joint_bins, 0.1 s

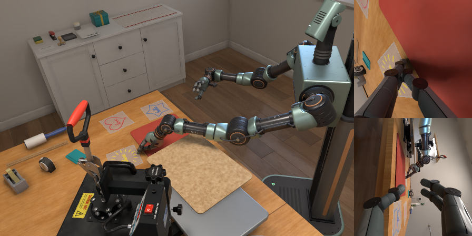R joints 37 21 50 107 -92 -91, 630 -205 86, 20 98 0, 0 0 100, 32, tips 0 -25 146, 12 24 147, -12 24 147. L joints 58 -2 37 -4 -57 4, 822 218 10, 61 2 -79, -79 -3 -61, 0, tips 0 -23 142, 12 -22 158, -12 -19 156. Torso joints 552. Camera 322 1244 1062, 23 -76 -61, -97 -23 -8

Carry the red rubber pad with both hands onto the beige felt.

128 128 128 128 128 128 65 128 128 128 128 128 128 128 128 128 126 127 131 127 125 128 0 128 128 128 128 127 128 128 129 128 128
